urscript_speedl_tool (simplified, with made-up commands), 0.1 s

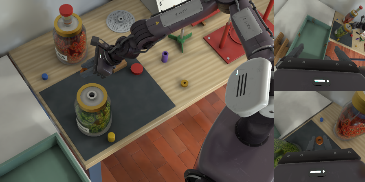R -132 1338 874, -71 70 3, 5 0 100, 27. L -104 1080 237, -36 73 58, 65 -25 72, 110. Base. Camera 1433, 3 86 51, 100 -4 0

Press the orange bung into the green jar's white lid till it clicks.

right: speedl(in_tool([0.034, -0.090, -0.196, -0.05, 0.01, 0.04]), a=5)
right: rq_move(217)
left: speedl(in_tool([-0.001, 0.004, -0.002, 0.00, 0.00, 0.00]), a=5)
left: rq_move(0)
set_base([0.000, 0.000, 0.00])
